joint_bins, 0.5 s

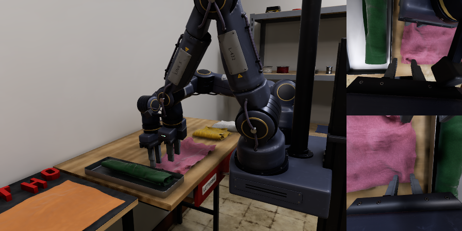R joints -17 86 55 64 -70 81 -106, 441 183 815, -9 0 -100, -2 100 0, 27. L joints 4 13 -4 132 -13 28 3, 338 214 878, 11 -21 -97, 2 -98 21, 33. Torso joints 488. Base. Camera -110 920 1219, 52 -82 -24, -85 -53 -3

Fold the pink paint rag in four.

128 128 128 129 128 128 128 39 128 128 128 128 128 128 128 78 128 128 128 128
